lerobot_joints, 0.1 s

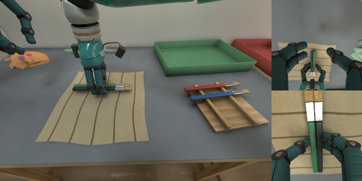R joints 80 3 -70 55 71 -84 -115, 452 107 20, -4 0 -100, -100 -1 4, 22, tips 0 -21 145, 12 18 147, -12 18 147. L joints 80 70 -73 101 -88 82 48, 464 277 155, 0 -1 -100, 100 0 0, 39, tips 0 29 145, 12 -27 146, -12 -27 146. Torso joints 485. Base. Head 0 45. Camera 190 0 264, 71 0 -71, 0 -100 0
{"right_j1.pos": 79.7, "right_j2.pos": 3.0, "right_j3.pos": -70.4, "right_j4.pos": 54.5, "right_j5.pos": 71.2, "right_j6.pos": -83.8, "right_j7.pos": -115.2, "right_grip.pos": 17, "right_thumb_x.pos": 0.0, "right_thumb_y.pos": -21.0, "right_thumb_z.pos": 145.3, "right_index_x.pos": 11.5, "right_index_y.pos": 18.2, "right_index_z.pos": 146.8, "right_middle_x.pos": -11.5, "right_middle_y.pos": 18.0, "right_middle_z.pos": 146.8, "left_j1.pos": 80.1, "left_j2.pos": 70.4, "left_j3.pos": -73.5, "left_j4.pos": 101.1, "left_j5.pos": -88.0, "left_j6.pos": 81.5, "left_j7.pos": 47.7, "left_grip.pos": 31, "left_thumb_x.pos": 0.0, "left_thumb_y.pos": 29.1, "left_thumb_z.pos": 145.4, "left_index_x.pos": 11.5, "left_index_y.pos": -27.3, "left_index_z.pos": 146.3, "left_middle_x.pos": -11.5, "left_middle_y.pos": -27.3, "left_middle_z.pos": 146.3, "t1.pos": 485.2, "forward.pos": 0.0, "left.pos": 0.0, "turn_left.pos": 0.0, "pan.pos": -0.1, "tilt.pos": 45.0}

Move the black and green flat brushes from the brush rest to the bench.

{"right_j1.pos": 79.7, "right_j2.pos": 3.1, "right_j3.pos": -70.4, "right_j4.pos": 54.6, "right_j5.pos": 71.2, "right_j6.pos": -83.8, "right_j7.pos": -115.1, "right_grip.pos": 6, "right_thumb_x.pos": 0.0, "right_thumb_y.pos": -16.0, "right_thumb_z.pos": 144.3, "right_index_x.pos": 11.5, "right_index_y.pos": 14.2, "right_index_z.pos": 145.8, "right_middle_x.pos": -11.5, "right_middle_y.pos": 13.0, "right_middle_z.pos": 145.8, "left_j1.pos": 80.1, "left_j2.pos": 70.4, "left_j3.pos": -73.5, "left_j4.pos": 101.1, "left_j5.pos": -88.0, "left_j6.pos": 81.5, "left_j7.pos": 47.7, "left_grip.pos": 31, "left_thumb_x.pos": 0.0, "left_thumb_y.pos": 29.4, "left_thumb_z.pos": 145.4, "left_index_x.pos": 11.5, "left_index_y.pos": -27.7, "left_index_z.pos": 146.4, "left_middle_x.pos": -11.5, "left_middle_y.pos": -27.7, "left_middle_z.pos": 146.4, "t1.pos": 485.3, "forward.pos": 0.0, "left.pos": 0.0, "turn_left.pos": 0.0, "pan.pos": -0.3, "tilt.pos": 44.9}
